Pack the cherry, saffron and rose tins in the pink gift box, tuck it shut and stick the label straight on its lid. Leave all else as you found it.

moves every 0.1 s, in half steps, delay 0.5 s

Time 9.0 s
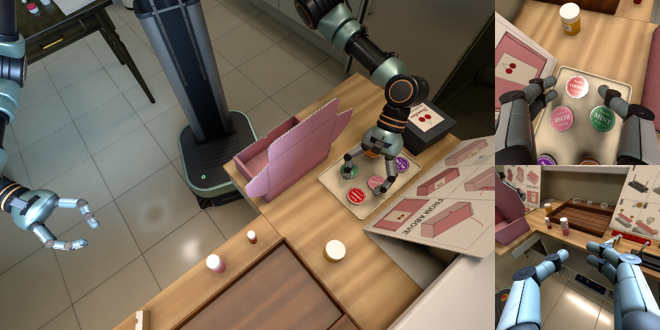C560 R398639290584542464461498408026t500478645i512521647m488521647e335603388 L560666326470579447420510559062t500540646i512461647m488461647e536605424

L493530491
L494522494
L498510498
hold
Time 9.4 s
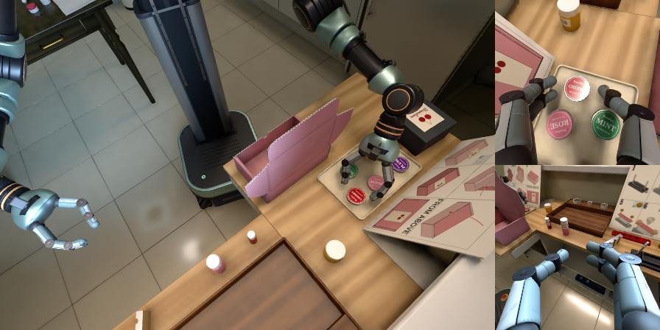C560 R398639290583542464461498408026t500478645i512521647m488521647e335603388 L559672324470579447420509560062t500540646i512461647m488461647e535605421

hold
Lt500496500i500504500m500504500
Lt500488500i500512500m500512500
Lt500496500i500503500m500503500
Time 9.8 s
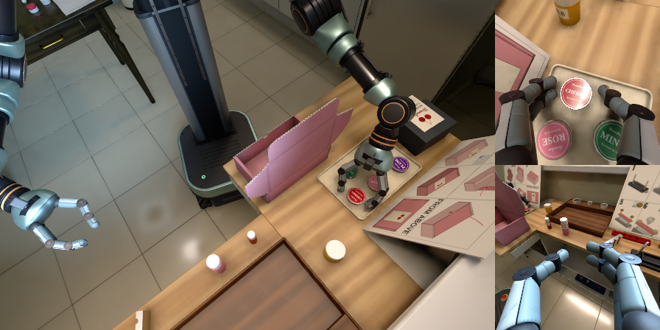C560 R398639290584542464461498408026t500478645i512521647m488521647e334603388 L557678322470579447420510560062t500540646i512461647m488461647e533603415

Lt500491498i500507499m500507499
Lt500486497i500511498m500511498
Lt500485497i500512498m500512498
L500494502m500513497
L502476504t500489497i500506499m500516497
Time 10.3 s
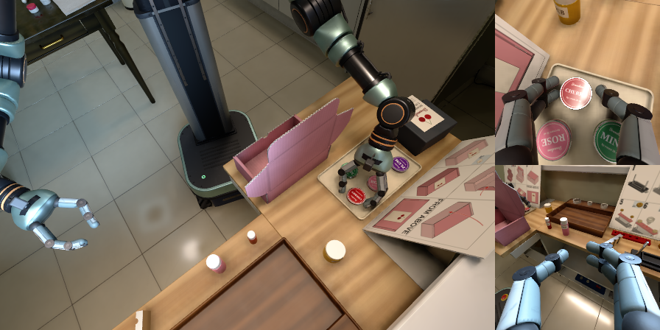C560 R398639290584542464461498408026t500478645i512521647m488521647e334603388 L557678322470579447420510559049t500534646i512467647m488467647e533603415

L504458506t500489497
L502450506m500517496
L502452506i500501500m500515497
L502468506t500490498i500499501m500514498
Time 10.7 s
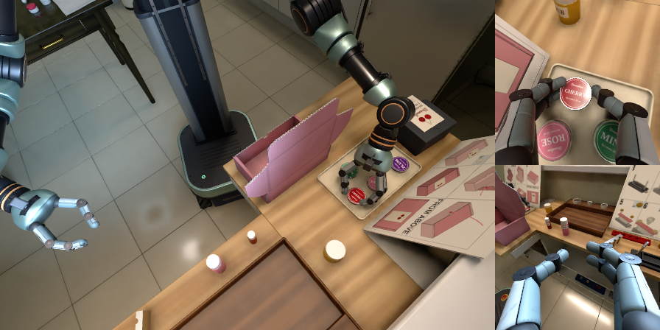C560 R398639290584542464461498408026t500478645i512521647m488521647e335603388 L557678322470579447420510559039t500528645i512477645m488467647e533603415

Lt500491498m500513498
L500496502t500492498i500498500m500513498
Lt500494499i500498500m500512498
Lt500495499i500497500m500511498
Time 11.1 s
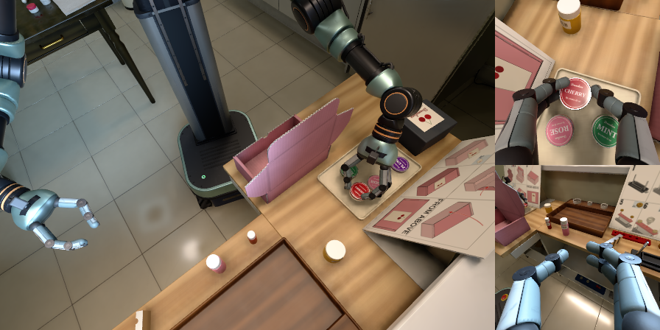C560 R398639290584542464462498408026t500478645i512521647m488521647e335603388 L558670323470579447420510559037t500528645i512481645m488468647e534605419

Lt500496499
L501496508
L515492541500502500500t500494498i500501500m500513497
L530486580498504500500t500490498i500503500m500515497
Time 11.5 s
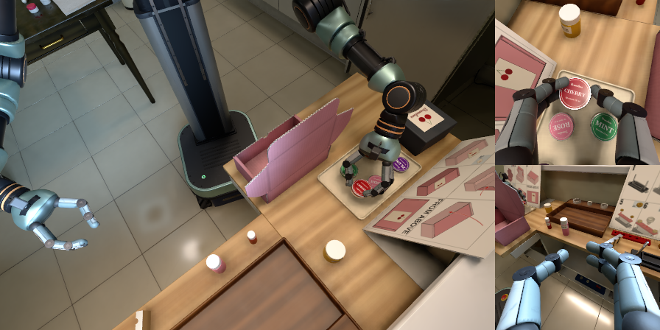C560 R398639290584542464462498408026t500478645i512521647m488521647e335603388 L558667323470579447420510559037t500528645i512480645m488467647e535605421

L537482601t500488497i500504499m500515497
L535480601498504502500m500515497
L531482597t500489497m500514497
L523484592500504502500t500491498i500500501m500513498
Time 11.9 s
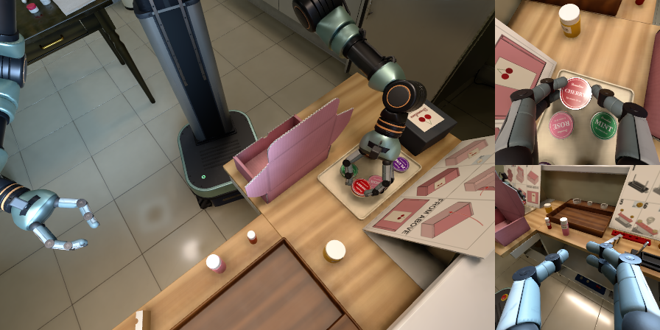C560 R398639290584542464461498408026t500478645i512521647m488521647e335603388 L558667324470579447420510560039t500529645i512477645m488468647e535605422

L507482593498506502500t500492498i500498501m500512498
L489482587498506502500t500493499
L466482584498506502500t500494499m500511498
L448480578498508502500t500495499i500497500m500510498
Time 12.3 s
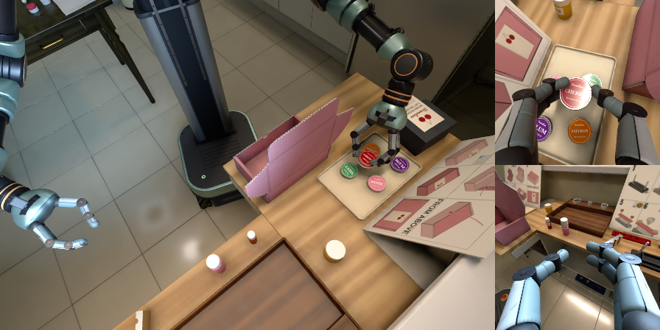C560 R398639290584542464462498408026t500478645i512521647m488521647e334603388 L566663345469579447422510561037t500528645i512481644m488468647e543604441

L433482563498508502500t500496499
L427486541498508502500m500509498
L423490514498506504500t500494499m500511498
L420492492498506502500t500490498i500503500m500513498
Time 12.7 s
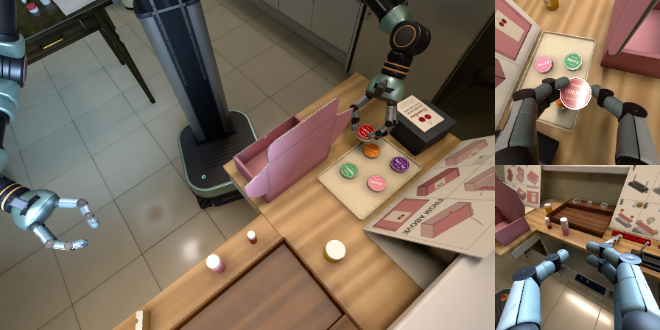C560 R398639290584542464462498408026t500478645i512521647m488521647e335603388 L566660365466578447424510564038t500529645i512480645m488468647e551595462

L418496470498506502500t500487497i500505499m500515497
L417498454
L414498443500504502500t500490497i500502499m500514497
L412498441500504500500t500493498i500498501m500512498
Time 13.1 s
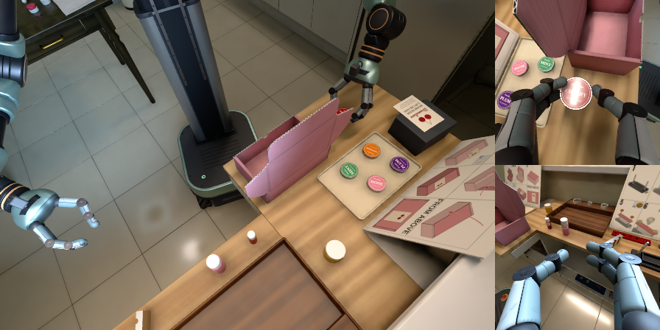C560 R398639290584542464462498408026t500478645i512521647m488521647e335603388 L551657376463577448427511568040t500529646i512477645m488468647e556581477

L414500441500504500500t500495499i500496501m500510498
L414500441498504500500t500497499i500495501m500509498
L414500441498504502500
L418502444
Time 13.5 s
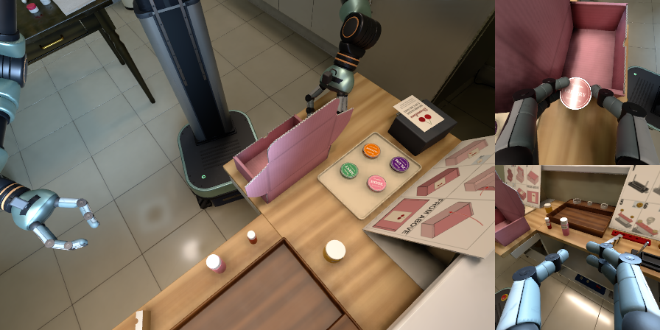C560 R398639290584542464461498408026t500478645i512521647m488521647e335603388 L533656369460576448430511570037t500528646i512481645m488468647e547592477

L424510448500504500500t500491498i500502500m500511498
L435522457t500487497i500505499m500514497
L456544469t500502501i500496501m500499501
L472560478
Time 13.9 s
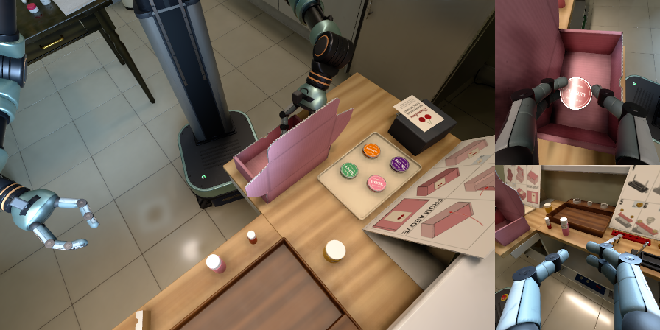C560 R398639290583542464461498408026t500478645i512521647m488521647e335603388 L515657355458575449432511572040t500530646i512477645m488468647e525612465

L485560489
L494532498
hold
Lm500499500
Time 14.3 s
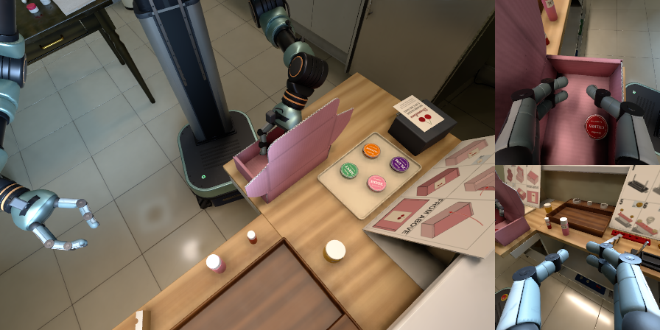C560 R398639290584542464461498408026t500478645i512521647m488521647e335603388 L499661345457575450433511574024t500521644i512479645m488480645e504620451

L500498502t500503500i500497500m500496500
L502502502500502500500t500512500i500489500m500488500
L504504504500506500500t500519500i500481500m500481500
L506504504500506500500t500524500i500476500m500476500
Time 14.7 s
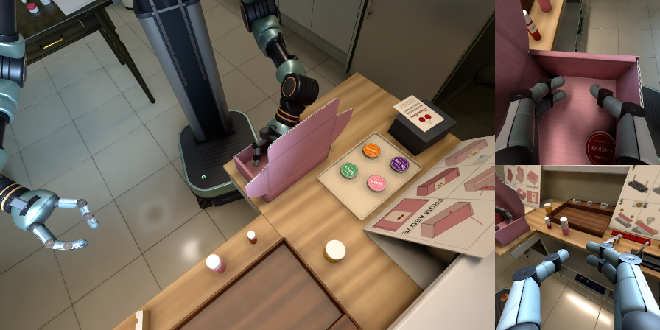C560 R398639290584542464461498408026t500478645i512521647m488521647e335603388 L496671342457575450433511574037t500528646i512473646m488474647e497621447

L506502504500506502500
L504504504500506500500t500512499
L504504504500506500500t500507499
L504504504500506500500
L506504504500506500500
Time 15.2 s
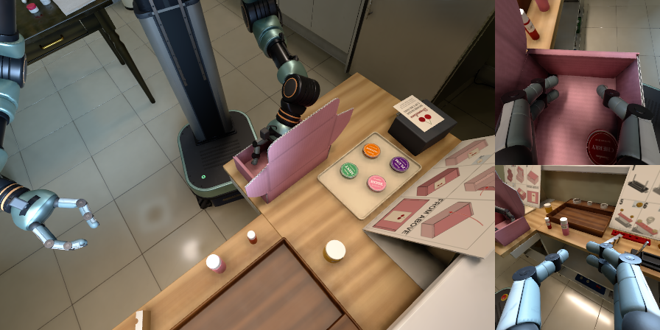C560 R398639290584542464461498408026t500478645i512521647m488521647e335603388 L496671342456575451435511575057t500538646i512464647m488464647e498621447

L506506504502506500500
L506506504502506500500t500500499
L504504504500506500500
L504504504500506502500t500499499m500498499
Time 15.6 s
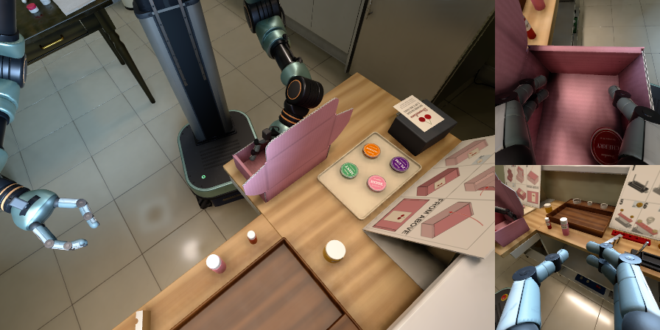C560 R398639290584542464461498408026t500478645i512521647m488521647e335603388 L497672343453575453439510578093t500557645i512447646m488447647e500621446

L504504504500506502500t500499500
L506504504500506500500m500497499
L506504506500506500500t500499501m500497500
L504506506500506500500t500499501
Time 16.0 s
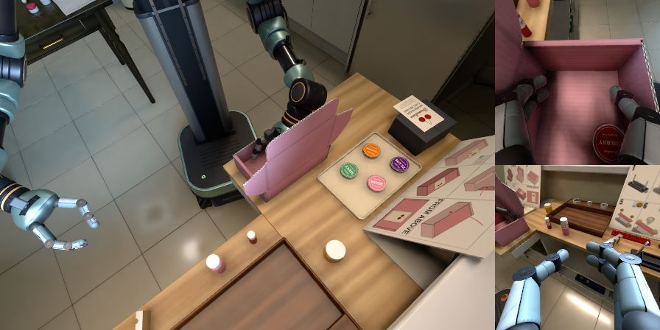C560 R398639290584542464461498408026t500478645i512521647m488521647e335603388 L498674344451576456442509581094t500558645i512446646m488447647e502620444

L504508506t500499501
L505508508502504498500
L507508511502504498500m500501500
L509506513500504498500
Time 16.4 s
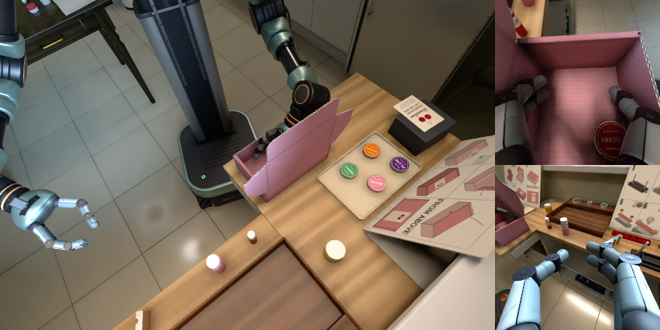C560 R398639290584542464461498408026t500478645i512521647m488521647e335603388 L499675344449576459446509584093t500556645i512446646m488446646e504620443

L515502515502502496500
L521500520502500496500
L526498522502500496500
L528498522502500496500
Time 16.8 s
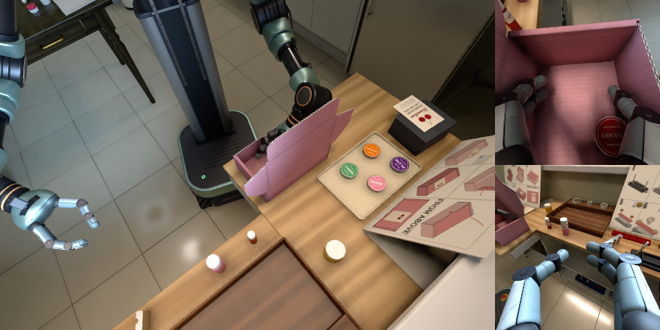C560 R398639290584542464461498408026t500478645i512521647m488521647e335603388 L499677346448576461449509586093t500555646i512446646m488444646e505620443

L527498518504498494500
L529498518504498494500
L529498518504498494500
L529498518504498494500
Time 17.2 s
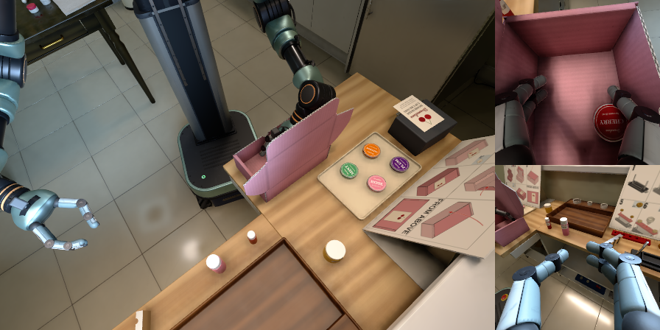C560 R398639290584542464462498408026t500478645i512521647m488521647e335603388 L503678349450578463450509586092t500555646i512446646m488445646e507620445

L523492516502496494500
L519482513502496496500
L511470509500496500500
L504458504498496502500
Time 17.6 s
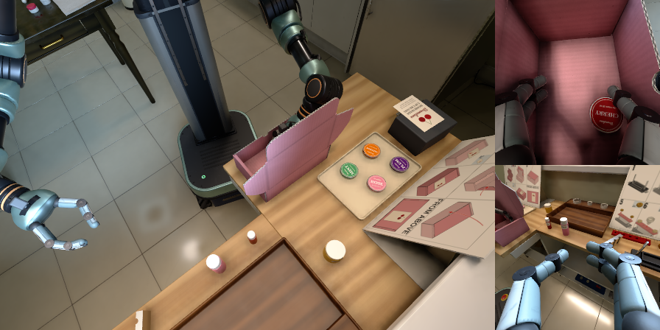C560 R398639290584542464462498408026t500478645i512521647m488521647e335603388 L509678352453581465450508586092t500555646i512446646m488445646e511619448

L500468502500496500500
L500484502500498500500
hold
hold
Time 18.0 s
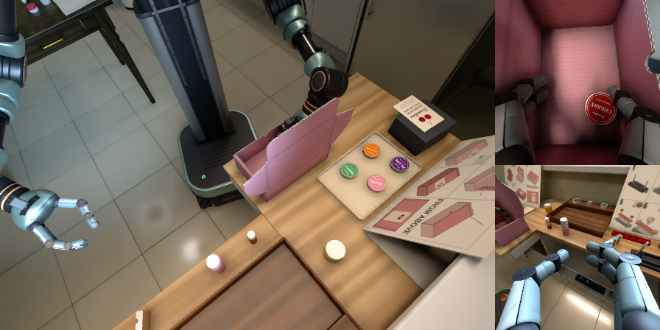C560 R398639290584542464462498408026t500478645i512521647m488521647e335603388 L514675356457584466447508585092t500555646i512446646m488446647e515618451

hold
L511460513500498500500t500493500i500508500m500508500
L526426524500494500500t500489500i500512500m500512500
L547438540498486500500t500490500i500512500m500512500
